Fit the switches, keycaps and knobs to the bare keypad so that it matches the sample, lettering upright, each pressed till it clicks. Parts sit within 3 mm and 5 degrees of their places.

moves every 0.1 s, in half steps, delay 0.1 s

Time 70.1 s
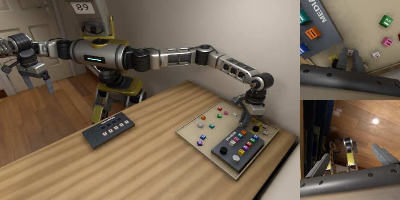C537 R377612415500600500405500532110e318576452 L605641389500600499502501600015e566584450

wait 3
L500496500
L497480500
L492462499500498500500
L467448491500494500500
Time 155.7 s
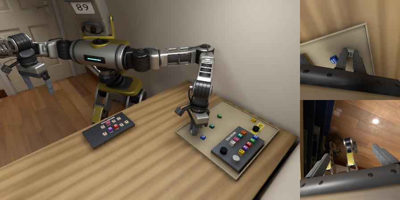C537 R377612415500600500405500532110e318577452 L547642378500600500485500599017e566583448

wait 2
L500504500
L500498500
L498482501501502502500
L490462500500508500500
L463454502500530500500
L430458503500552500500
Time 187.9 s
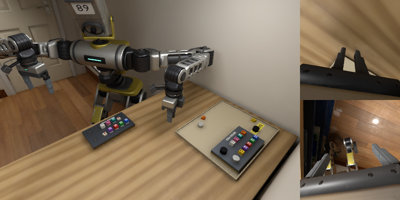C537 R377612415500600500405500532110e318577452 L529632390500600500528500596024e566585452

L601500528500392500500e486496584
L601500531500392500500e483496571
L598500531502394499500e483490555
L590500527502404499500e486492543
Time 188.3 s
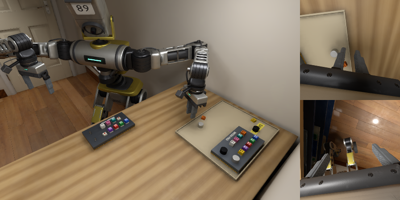C537 R377612415500600500405500532110e318577452 L552632397499600500448499585024e562583468

L576500523500420497500e488492530
L548510515499448498500e493498516
L524518507500474500500
L508518501
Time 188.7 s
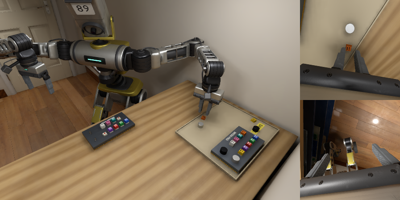C537 R377612415500600500405500532110e318577452 L563634401499600500417499555024e560583473

L502516499
L498510501
hold
L500500500
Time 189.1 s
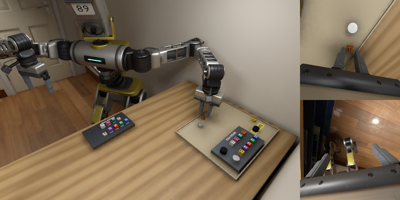C537 R377612415500600500405500532110e318577452 L564636401500600500416500555024e560583473

hold
hold
L499504498
L499508498499498498500
L500514500
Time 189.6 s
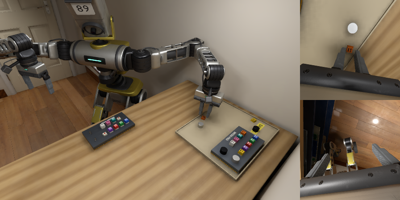C537 R377612415500600500405500532110e318577452 L564637400500600500416500555024e560583473

L500516500500500500500
L500514500
L502508499
L505504496
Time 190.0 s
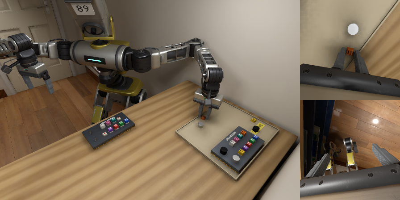C537 R377612415500600500405500532110e318577452 L564640400500600500416500555024e560583473

L508502494
L509500495
L507500496
L502500499
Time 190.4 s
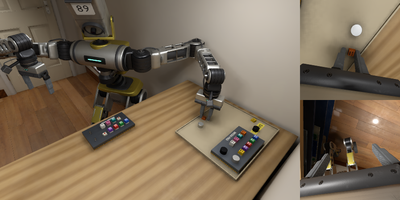C537 R377612415500600500405500532110e318577452 L565640399500600500416500555024e561583471

L497500503
L497506503
L498512501500500500494
L500512500
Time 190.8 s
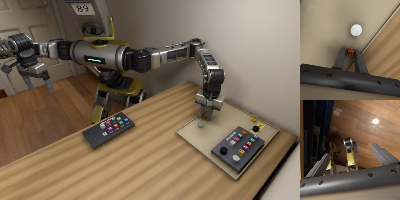C537 R377612415500600500405500532110e318577452 L565642400500600500416500555018e561583472

L500508500
L500506500500500500497
L500506500500500500491
L501506502500500500491
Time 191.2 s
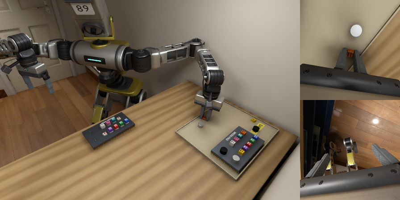C537 R377612415500600500405500532110e318577452 L565642400500600500416500555017e561583472

L501506502500500500492
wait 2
L501504502
L501498502
L500482500502502499500e502506499
L492464496500510500500
L467456485500532500500
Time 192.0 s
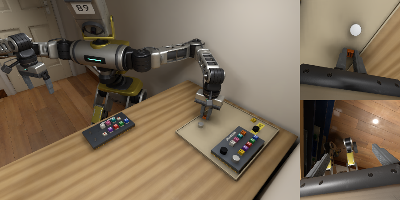C537 R377612415500600500405500532110e318577452 L563636399500600500420500560017e561584472

L441458476500556500500
L418474463502582499500e516504453
L399492456500600500500e518506434
L393500451501606502500e519508419
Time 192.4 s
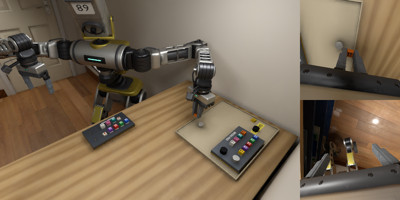C537 R377612415500600500405500532110e318577452 L547632392501600500464501593017e564584462

L392500454501606502500e514510403
L392500459500608500500e507512398
L391500468500608500500
L391500481501608502500
